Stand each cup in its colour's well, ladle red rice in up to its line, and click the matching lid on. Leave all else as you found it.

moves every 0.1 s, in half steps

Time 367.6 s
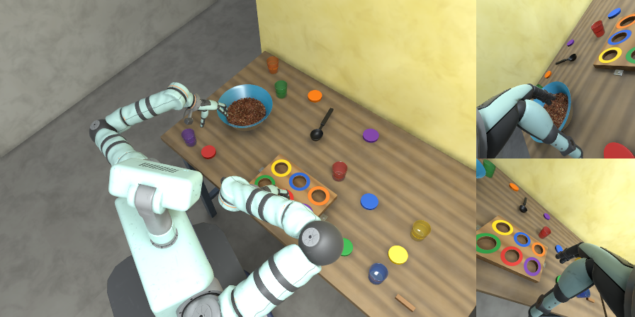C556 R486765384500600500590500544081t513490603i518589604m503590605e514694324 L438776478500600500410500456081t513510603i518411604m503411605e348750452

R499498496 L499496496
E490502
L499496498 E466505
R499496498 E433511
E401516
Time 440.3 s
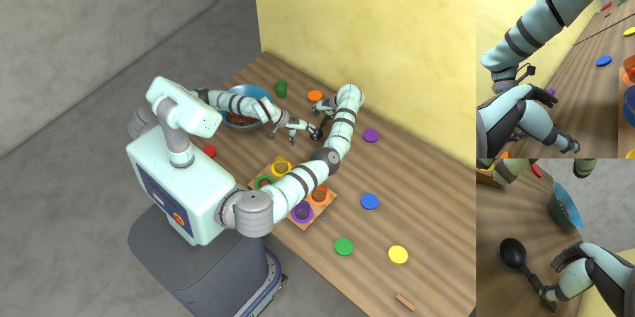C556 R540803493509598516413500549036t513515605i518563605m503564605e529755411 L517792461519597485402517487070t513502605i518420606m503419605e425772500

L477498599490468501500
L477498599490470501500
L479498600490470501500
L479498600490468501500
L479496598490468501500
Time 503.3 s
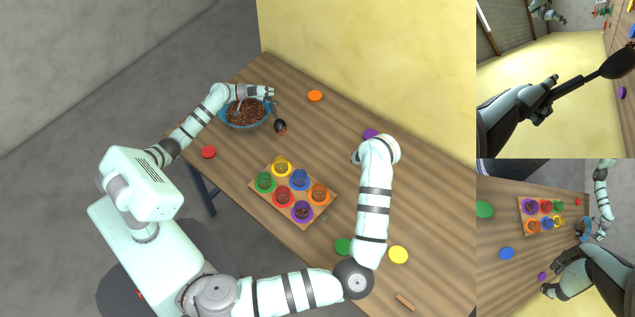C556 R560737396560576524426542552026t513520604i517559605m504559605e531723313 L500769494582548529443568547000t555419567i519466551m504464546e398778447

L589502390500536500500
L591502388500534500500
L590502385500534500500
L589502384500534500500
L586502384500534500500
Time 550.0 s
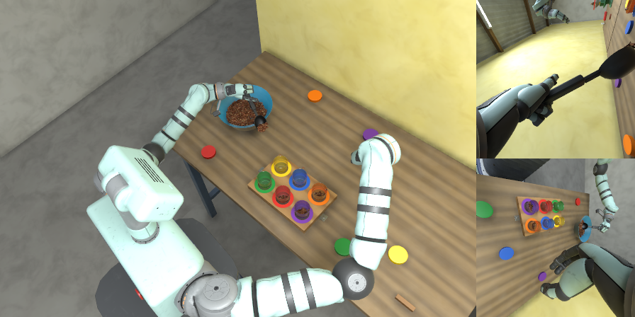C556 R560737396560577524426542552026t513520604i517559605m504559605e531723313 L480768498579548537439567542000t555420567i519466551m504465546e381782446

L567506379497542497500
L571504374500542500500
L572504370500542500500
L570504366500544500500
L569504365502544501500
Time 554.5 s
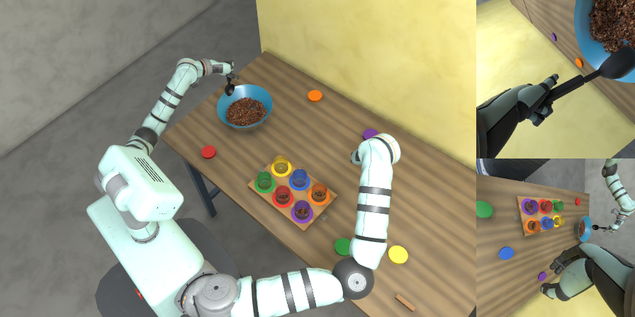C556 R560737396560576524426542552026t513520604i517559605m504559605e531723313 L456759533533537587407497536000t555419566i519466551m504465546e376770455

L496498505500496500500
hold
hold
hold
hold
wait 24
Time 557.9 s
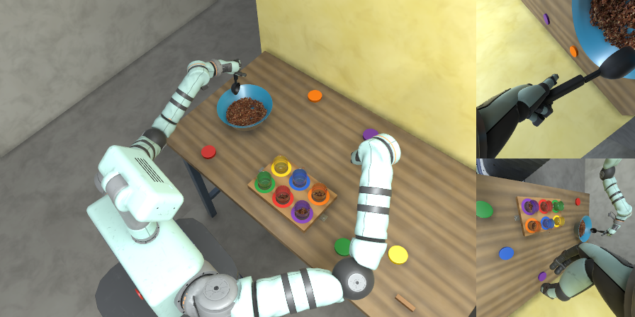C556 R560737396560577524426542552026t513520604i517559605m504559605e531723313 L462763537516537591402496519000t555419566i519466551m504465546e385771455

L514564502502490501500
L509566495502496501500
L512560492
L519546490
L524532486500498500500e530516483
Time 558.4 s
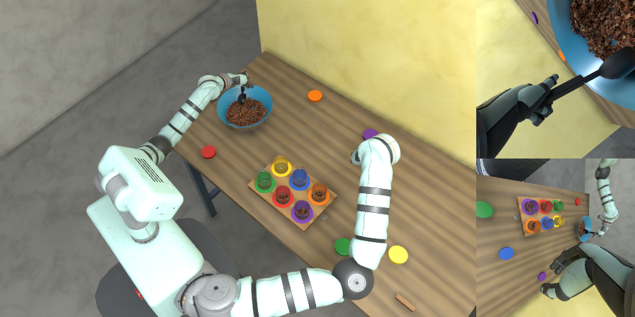C556 R560737396560576524426542552026t513520604i517559605m504559605e531723313 L466779536513537592401495516000t555420566i519466551m504465546e388777450

L530518483498496499500
L532506480500494497500
L529500477499492494500
L525498474496492492500
L518498476493490486500
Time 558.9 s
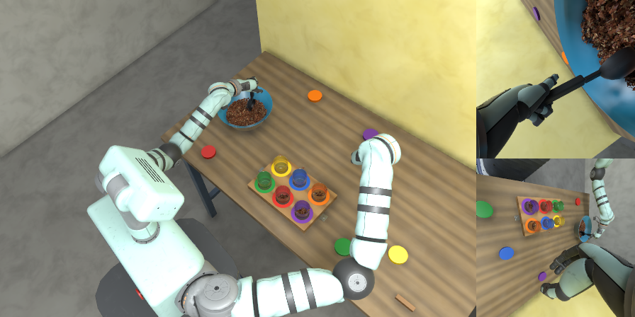C556 R560737396560577524426542552026t513520604i517559605m504559605e531723313 L474782531509538592400500509000t555420566i519466551m504465546e397781444

L511498478493488481500
L497498485491490474500
L486496491487490469500
L481488497487494466500
L483480502490498468500
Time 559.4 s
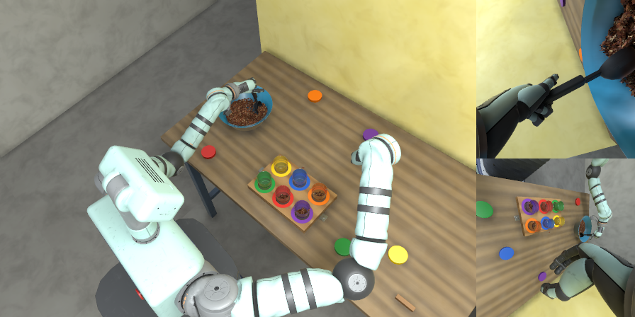C556 R560737396560577524426542552026t513520604i517559605m504559605e531723313 L472781528513545588404527500000t555420567i519466551m504465546e398786438

L493468499493498481500
L503456497498500493500
L499446494502500501500
L485440496502500501500e509490508
L465446502496500489500
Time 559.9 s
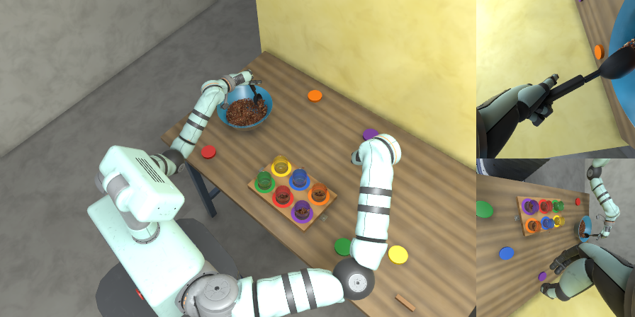C556 R560738396560577524426541552026t513520604i517559605m504559605e531723313 L470769528516546587406533500000t555420566i519466551m504465546e399784440

L454456506491500477500
L459472497486506467500
L471490481484516463500
L495502456486526467500
L516510430486536473500
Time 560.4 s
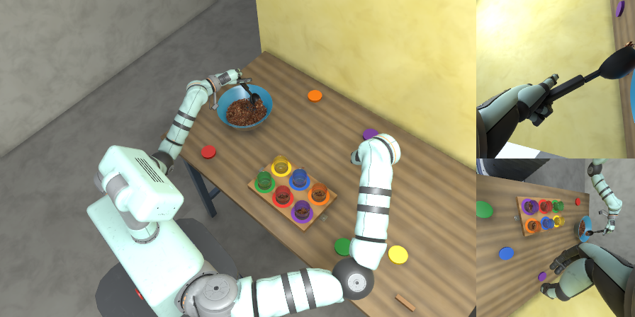C556 R560737396560577524426542552026t513520604i517559605m504559605e531723313 L465765522542550576419559506000t555420566i519466551m504465546e388787440

L533512413487544478500e458510494
L544512404490546484500e472508493
L553512396493548489500e489504494
L561508389497550495500e504502495
L566506383498550499500e518502497
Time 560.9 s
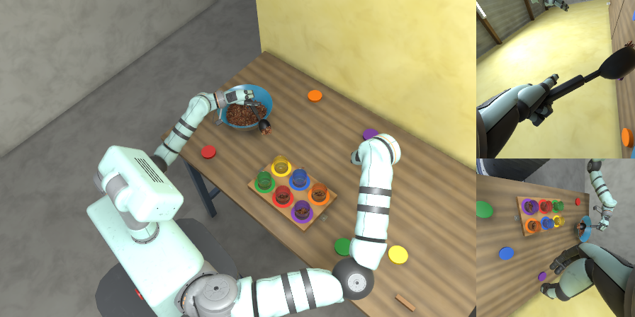C556 R560737396560577524426542552026t513520604i517559605m504559605e531723313 L480769494574548547435568533000t555420566i519466551m504465546e382789437

L568506377500550500500
L572506373500548500500
L573504368500548500500
L571504364500550500500
L567504363503548500500
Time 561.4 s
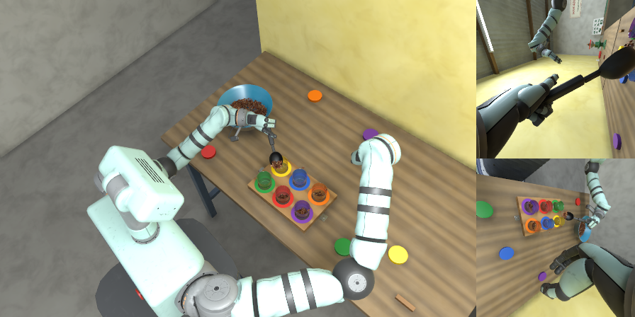C556 R560737396560577524426542552026t513520604i517559605m504559605e531723313 L499771458587548511455568558000t555420566i519466551m504465546e391790435

L557502376512540502500
L544498391522532502500e546492489
L524492415533520501500e529494493
L507486435540508502500e512494502
L499484448543502502500e508494506
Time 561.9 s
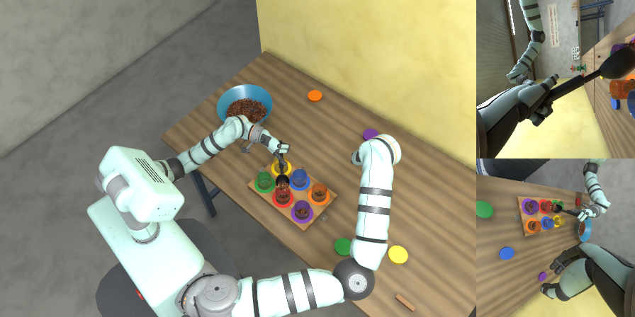C556 R560738396560577524426541552026t513520604i517559605m504559605e531723313 L507770434587548508467548581000t555420566i519466551m504465546e399789433

L498480452544502500500e509494508
L499480455543502499500e511492506
L499482455541500500500e513492503
L497486453541500500500e516494500
L498488452538502501500e518496497
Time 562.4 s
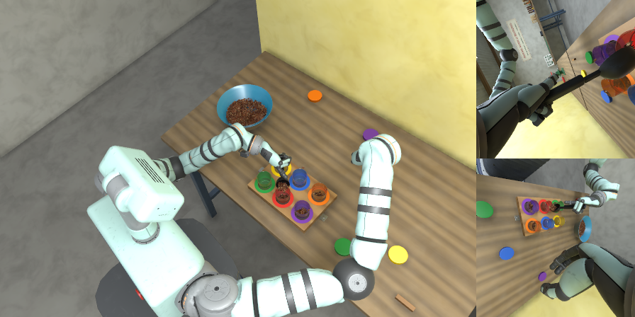C556 R560738396560577524426541552026t513520604i517559605m504559605e531723313 L507766422587541526467512594000t555420566i519466551m504465546e401787434

L498490452538502501500
L497494451540500499500
L497498451540500499500
L498502449541500500500
L498506449541500500500
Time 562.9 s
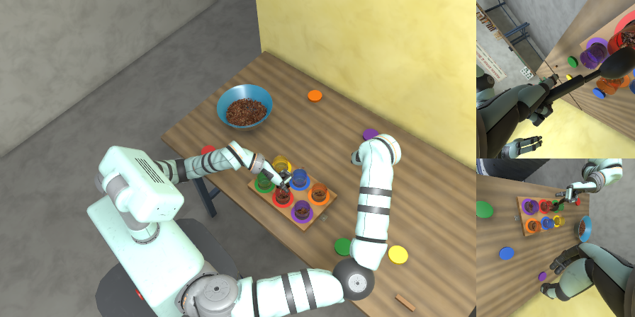C556 R560737396560577524426542552026t513520604i517559605m504559605e531723313 L508766409587528540467475591000t555420566i519466551m504465546e407787431

L497508451538500501500
L496504458533500501500e521504478
L495492472526500501500e520500483
L491474508511496499500
L484460547497492497500
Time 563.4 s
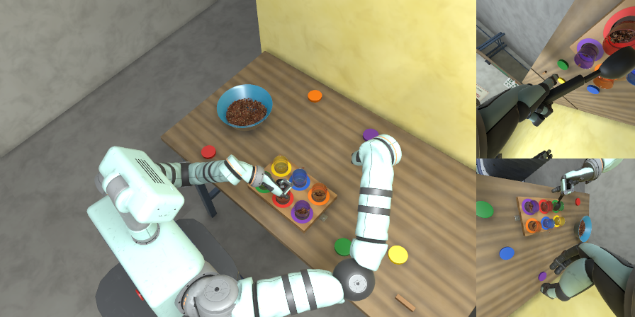C556 R560737396560577524426541552026t513520604i517559605m504559605e531723313 L507763404586519547465456583000t555420566i519466551m504465546e411787427

L471464588487484497500
L461474619485478496500e451498540
L454484633487476494500e438502537
L451490637487474494500e435500534
L450492638488472493500e435498532
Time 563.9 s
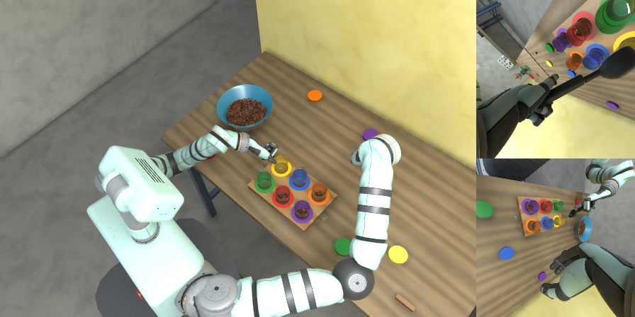C556 R560737396560576524426542552026t513520604i517559605m504559605e531723313 L495758438576522561446469579000t555420566i519466551m504465546e399786438

L450494638488472493500e440494528
L449494640488472495500e447492523
L447494638488472495500e452490520
L446496637488472493500e458488519
L446498637488472493500e465486517
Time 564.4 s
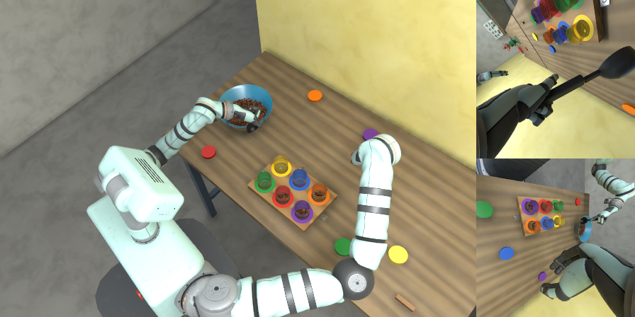C556 R560738396560577524426542552026t513520604i517559605m504559605e531723313 L481758477560527575427481565000t555420566i519466551m504465546e383783445

L443498637488472495500e475484518
L443496637488472495500e482480519
L441498636489472494500e488478521
L441498633489472494500e495476522
L443500627488472495500e504472524
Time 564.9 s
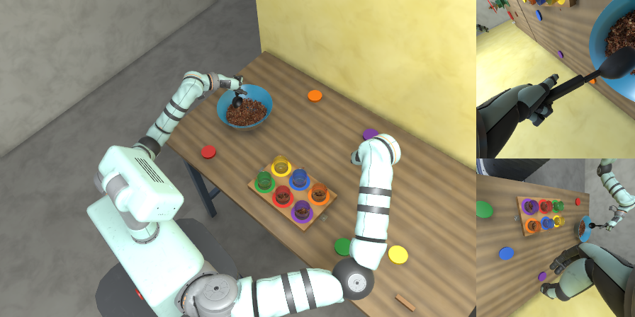C556 R560737396560576524426542552026t513520604i517559605m504559605e531723313 L465758515542533585412492547000t555420566i519466551m504465546e378777451

L447500617488474495500e509470523
L460498589493480496500
L472500555496488499500
L487498525498494499500
hold
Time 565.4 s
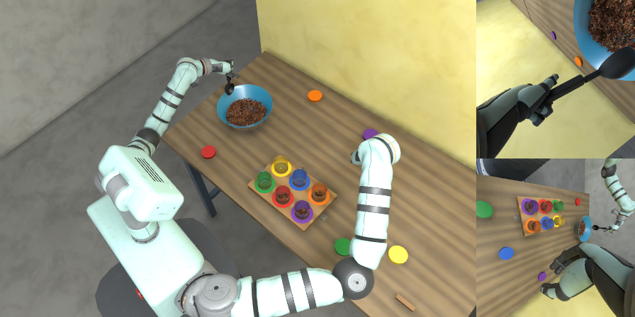C556 R560737396560576524426542552026t513520604i517559605m504559605e531723313 L456759533532537587407497536000t555420566i519466551m504465546e378771455

hold
hold
hold
hold
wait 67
L518496497
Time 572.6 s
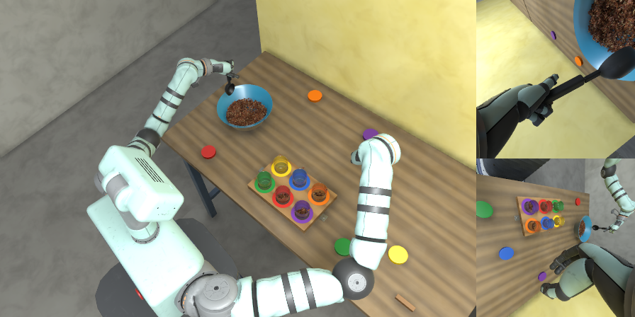C556 R560737396560576524426542552026t513520604i517559605m504559605e531723313 L457759533532537587407497536000t555420566i519466551m504465546e379771455

L539500496
L552514494502502501500
L553534492
L538554492502502501500
L519566493
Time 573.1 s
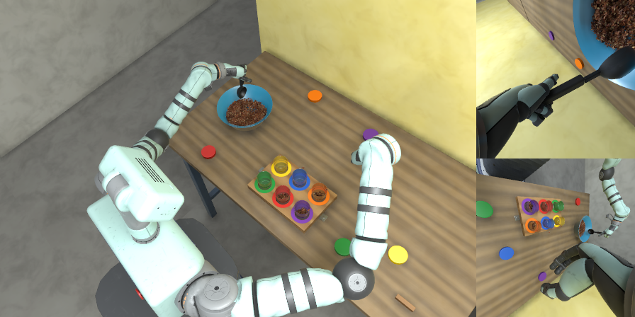C556 R560738396560577524426542552026t513520604i517559605m504559605e531723313 L469767532533537587407496537000t555420566i519466551m504465546e387772454

L509564492e512524479
L509556486e515524479
L514542483
L519526480498500499500
L523512475495500496500
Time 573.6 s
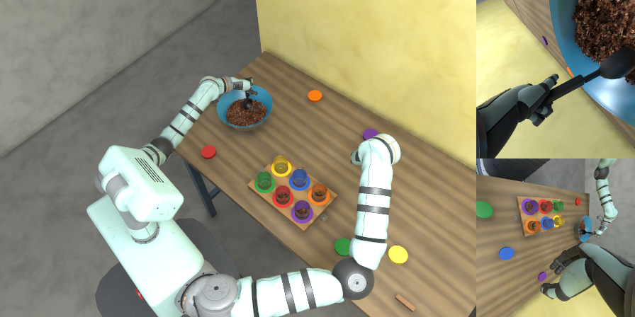C556 R560737396560576524426542552026t513520604i517559605m504559605e531723313 L473781529533537587407496537000t555420566i519466551m504465546e390778448

L525504474494500495500
L522500477492500491500
L518498478490498487500
L509498486484498482500
L497498495481500476500
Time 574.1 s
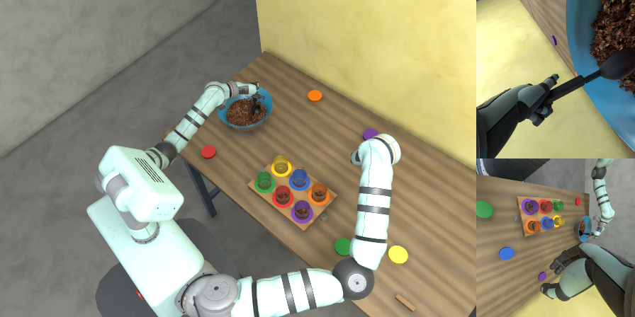C556 R560737396560576524426542552026t513520604i517559605m504559605e531723313 L478782524536541584407509536000t555420566i519466551m504465546e392781446

L487492503478500474500
L485484508478500474500
L495472503484500479500
L503460497492500488500
L499448494498500499500e509492508
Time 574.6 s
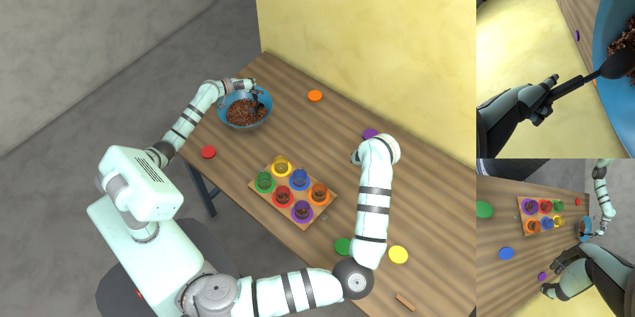C556 R560737396560577524426542552026t513520604i517559605m504559605e531723313 L477777525545546576411533533000t555420566i519466551m504465546e391780447

L491442495503498503500e504488511
L475442505498498496500e493484515
L463450516489502485500e486484517
L466468516478504476500e490490512
L479484506473508470500
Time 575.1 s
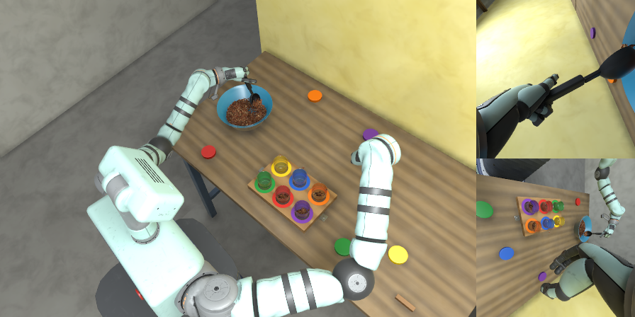C556 R560737396560576524426542552026t513520604i517559605m504559605e531723313 L471765527550548572415543530000t555420566i519466551m504465546e388777450

L506498477472518471500
L536508444474528475500
L558512421480534481500
L572512407486538486500
L580510398491540492500
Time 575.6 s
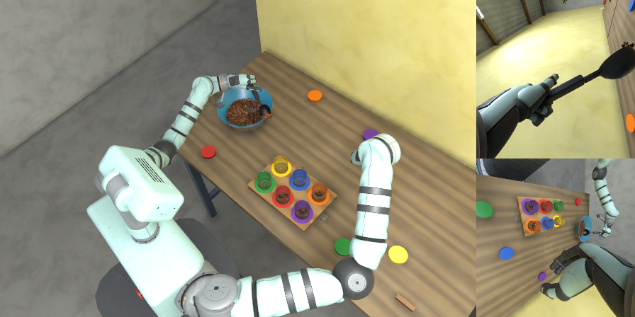C556 R560737396560577524426542552026t513520604i517559605m504559605e531723313 L483768511575548545435566538000t555420566i519466551m504465546e393780446

L585508391495540496500
L588506388498538499500
L589504384500538500500
L587504380500538500500
L584504380502538501500
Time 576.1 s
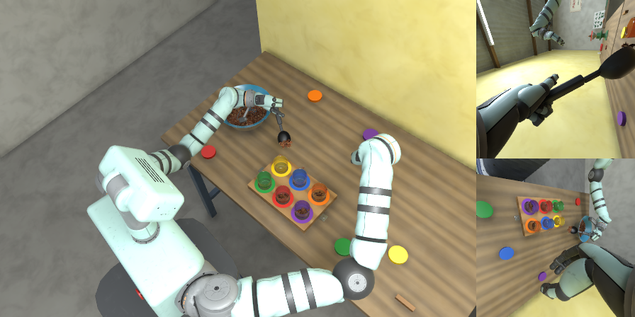C556 R560737396560577524426542552026t513520604i517559605m504559605e531723313 L507770480587548514454568557000t555420566i519466551m504465546e407780441

L578502385504534501500
L566500393512530502500
L544494409524520502500
L523490428536512501500
L505486444541506501500
